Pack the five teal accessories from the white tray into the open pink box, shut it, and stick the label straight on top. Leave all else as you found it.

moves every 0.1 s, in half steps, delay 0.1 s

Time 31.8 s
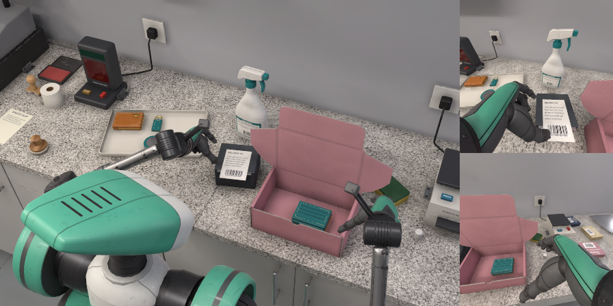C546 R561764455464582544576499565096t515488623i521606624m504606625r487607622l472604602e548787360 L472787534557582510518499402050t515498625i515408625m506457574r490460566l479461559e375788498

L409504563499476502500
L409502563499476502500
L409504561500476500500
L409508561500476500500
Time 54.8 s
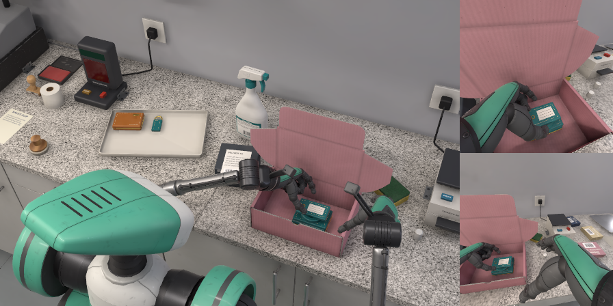C546 R561765455464582544576499565096t515488623i521606624m504606625r487607622l472604602e548787360 L536797495551582474457499410039t515490625i515416625m506456574r490460566l478461559e419786490

L475452483
L484468487500500500500
L492482494
hold
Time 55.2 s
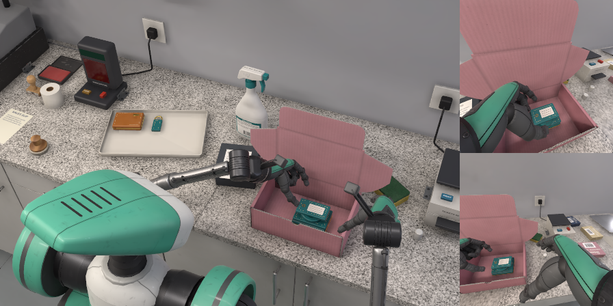C546 R561764455464582544576499565096t515488623i521606624m504606625r487607622l472604602e548787360 L531786492551582475457499410039t515490625i515416625m506456574r490460566l478461559e418784492

hold
hold
L479496505500496500500
L454492510500492500500
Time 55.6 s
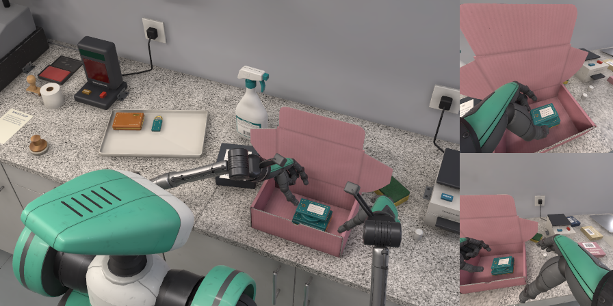C546 R562764455464582544576499565096t515488623i521606624m504606625r487607622l472604602e548787360 L530786491551582475457499410039t515490625i515416625m506456574r490460566l478461559e418783492

L428488517500488500500e447506520
L410486521500484500500e434506522
L399484522500482500500e426510520
L396484522500482500500e426510516
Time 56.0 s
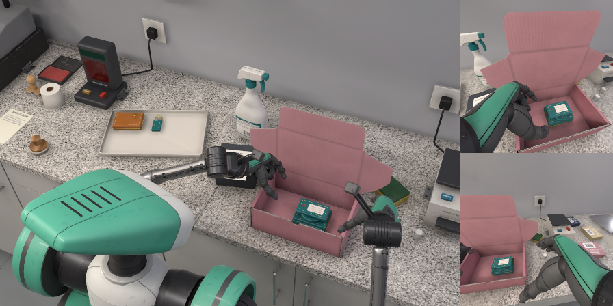C546 R561764455464582544576499565096t515488623i521606624m504606625r487607622l472604602e548787360 L514783496554582480467499406039t515490625i515416625m506456574r490460566l478461559e408785496

L395482524499482502500
L395484524499482502500
L394482526499482502500
L394482526499482502500
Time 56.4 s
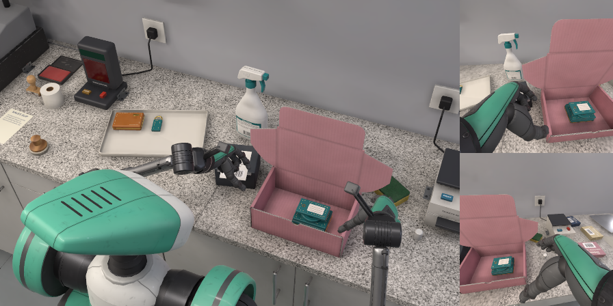C546 R562764455464582544576499565096t515488623i521606624m504606625r487607622l472604602e548787360 L492780501556582488480499402039t515490625i515416625m506456574r490460566l478461559e392787499

L395482524499482502500e418494498
L395484524500482500500e415490494
L395482524502480501500
L395484524499480502500
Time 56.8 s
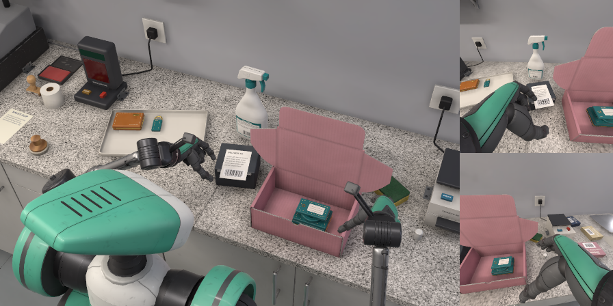C546 R561765455464582544576499565096t515488623i521606624m504606625r487607622l472604602e548787360 L469776507557582496494499400039t515490625i515416625m506456574r490460566l478461559e374787498

L394482526499482502500
L394482526499482502500
L395482524500482500500
L395482524500482500500e402472451
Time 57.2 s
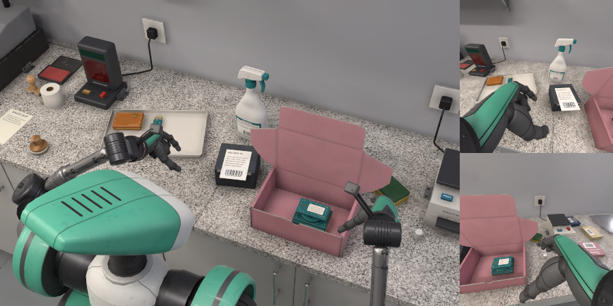C546 R561764455464582544576499565096t515488623i521606624m504606625r487607622l472604602e548787360 L447772513557582504508499400039t515490625i515416625m506456574r490460566l478461559e356785493

L394484526499482502500
L394482526499480502500
L396482522502480501500e424480429
L399482522502482501500e457518439
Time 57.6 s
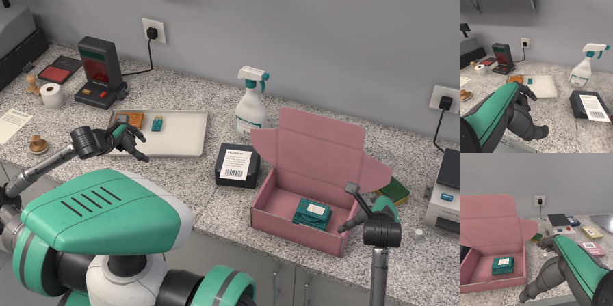C546 R561764455464582544576499565096t515488623i521606624m504606625r487607622l472604602e548787360 L425769519556582512522499402039t515490625i515416625m506456574r490460566l478461559e335778481

L397482525500482500500
L395484529500480500500
L396486527499480502500e495536466
L394484526499480502500e493524467
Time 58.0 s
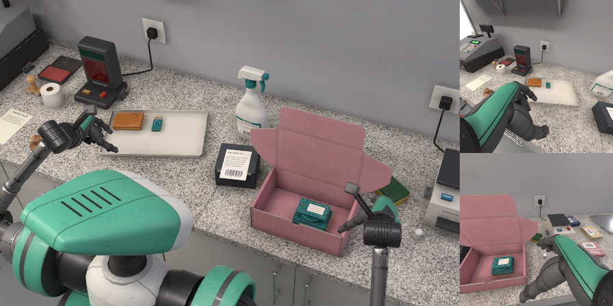C546 R561764455464582544576499565096t515488623i521606624m504606625r487607622l472604602e548787360 L403765525554582519534499406039t515490625i515416625m506456574r490460566l478461559e330786471

L394482526500480500500e490516468
L394484526500480500500e488510471
L395484524499480502500e492510480
L397484525500480500500e499510488
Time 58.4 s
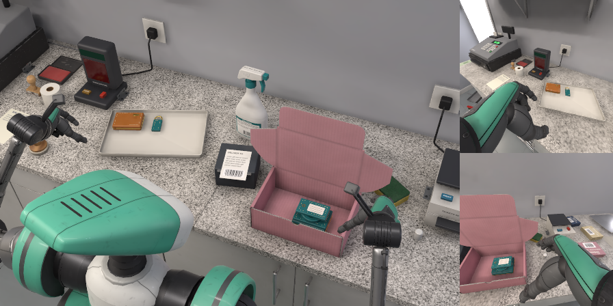C546 R561765455464582544576499565096t515488623i521606624m504606625r487607622l472604602e548787360 L380761530551582527547499412039t515490625i515416625m506456574r490460566l478461559e328790464

L398484526500480500500
L407488523500482500500
L427490518500486500500
L451494513500490500500
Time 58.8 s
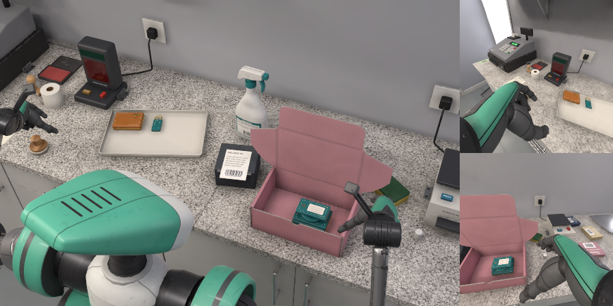C546 R561764455464582544576499565096t515488623i521606624m504606625r487607622l472604602e548787360 L360758536547582533558499418039t515490625i515416625m506456574r490460566l478461559e327791462

L474496507
hold
hold
hold
B499500495
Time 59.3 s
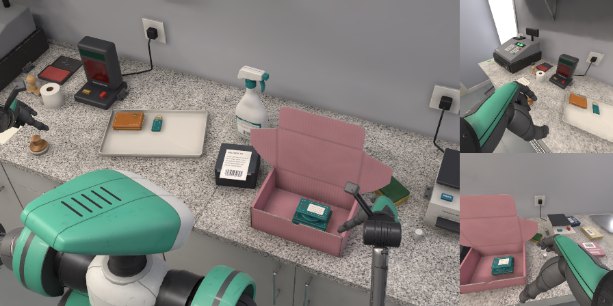C546 R561764455464582544576499565096t515488623i521606624m504606625r487607622l472604602e548787360 L355757537546582534560499420039t515490625i515416625m506456574r490460566l478461559e327791462

B497501481
B494502463
B492502450
B491502445
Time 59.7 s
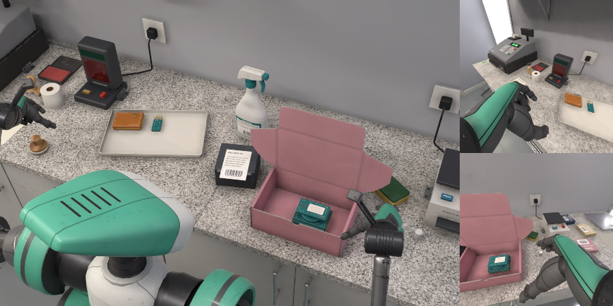C546 R564765447466582546580499560096t515488623i521606624m504606625r487607622l472604602e545787353 L362757541548582532556499417039t515490625i515416625m506456574r490460566l478461559e330791466

B492502450
B495502464
B498501483
hold
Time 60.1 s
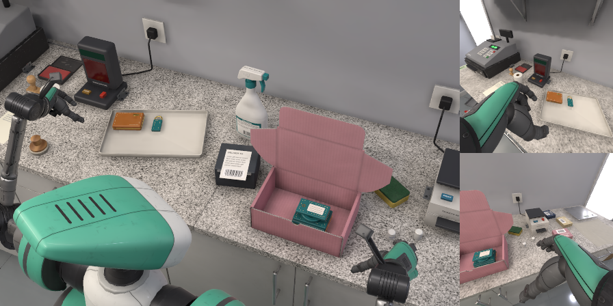C546 R567764425473582551587499548096t515488623i521606624m504606625r487607622l472604602e535787335 L381757545552582525543500410039t515490625i515416625m506456574r490460566l478461559e338791477

hold
hold
hold
hold
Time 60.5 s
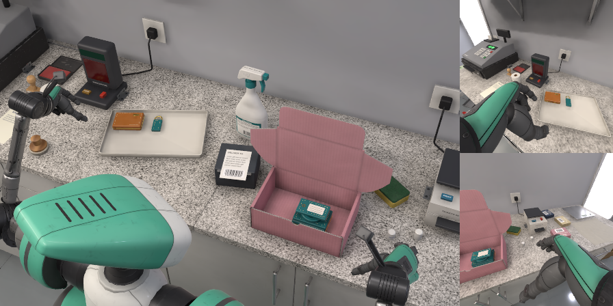C546 R567765424473582551588499548096t515488623i521606624m504606625r487607622l472604602e534787334 L382757547552582524543499410039t515490625i515416625m506456574r490460566l478461559e339791478

hold
hold
B502501500
B510502500
B520504500
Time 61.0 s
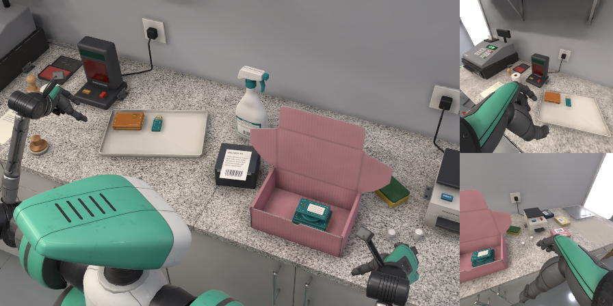C546 R567764424473582551588499548096t515488623i521606624m504606625r487607622l472604602e534787334 L382757546552582524543500410039t515490625i515416625m506456574r490460566l478461559e339791478

B529506500
B532508500
B530507500
B522505500
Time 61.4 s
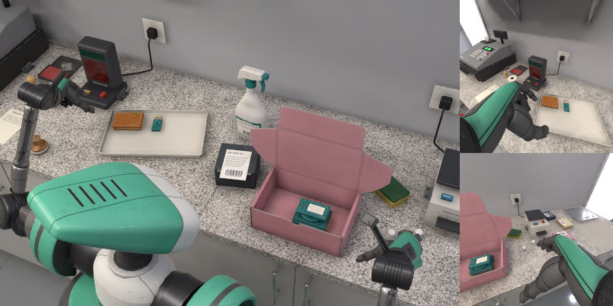C546 R572765435473582551588499548096t515488623i521606624m504606625r487607622l472604602e539787344 L386757557552582524543500410039t515490625i515416625m506456574r490460566l478461559e343791488

B511503500
hold
hold
hold
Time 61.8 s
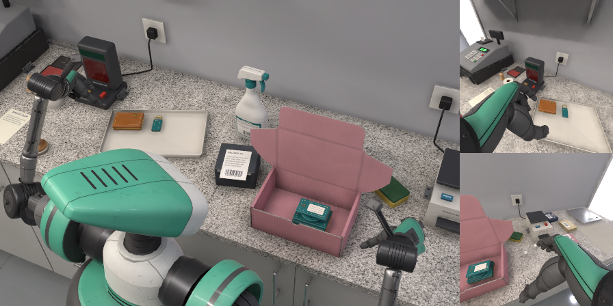C546 R574765441473582550588499548096t515488623i521606624m504606625r487607622l472604602e541787350 L389758563552582524543499410039t515490625i515416625m506456574r490460566l478461559e346791494

hold
hold
hold
hold
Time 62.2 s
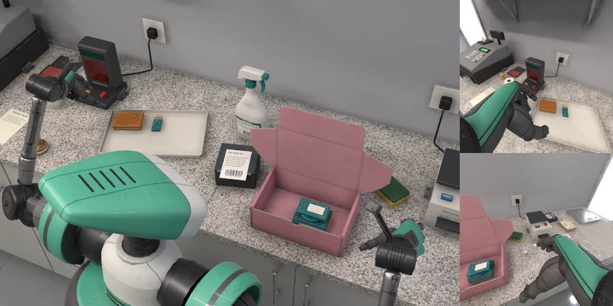C546 R574765440473582551588499548096t515488623i521606624m504606625r487607622l472604602e541787350 L389757562552582524543499410039t515490625i515416625m506456574r490460566l478461559e346791494

hold
hold
L504506505501506503500i500501500
L509512509503514504500t500494500i500505500
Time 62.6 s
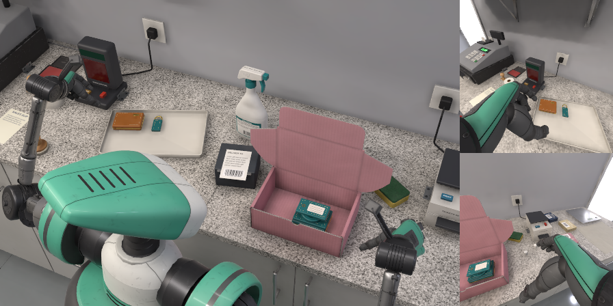C546 R574764440473582551588499548096t515488623i521606624m504606625r487607622l472604602e541787350 L388757562552582524543500410039t515490625i515416625m506456574r490460566l478461559e346791494

L512518515505524507500t500491500
L515522519507530508500t500496500i500505500
L519524519506532510500t500497500i500505500
L521524520506532510500t500501500i500501500
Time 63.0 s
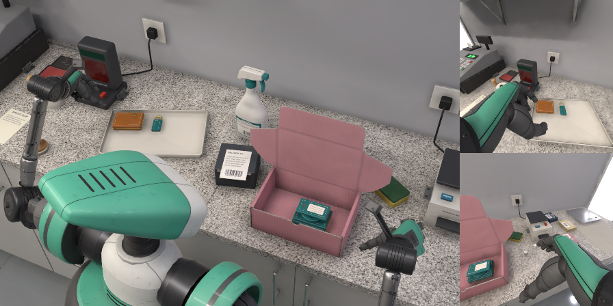C546 R574764440473582551588499548096t515488623i521606624m504606625r487607622l472604602e541787350 L391761565552583519528504404030t515484625i515421625m506456574r490460566l478461559e346793493

L520526522508534511500t500495499i500504499m500500499r500500499
L520526522508534511500t500499500i500502500m500500501r501500500
L520526522508534511500t500498500i500503500m500500501r501500500
L519524519509534509500t500493499i500507499m500500498r500500498l501500499
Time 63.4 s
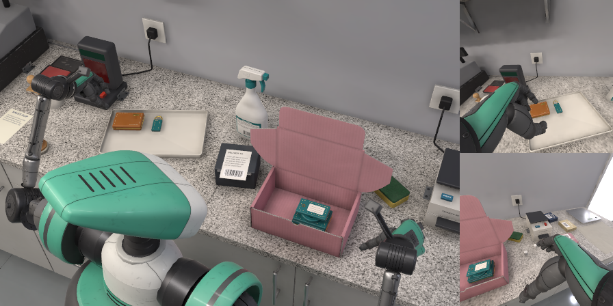C546 R574764440473582551588499548096t515488623i521606624m504606625r487607622l472604602e541787350 L395767569548587510502510401026t515481624i515425625m506456574r490460566l478461559e347794493

L519526519507534508500t500497500i500502500m500500499r499500500l501500500
L521526520506534510500t500501500i500498500m500500501
L520526522508534511500m500500501
L520524522508534511500m500500501
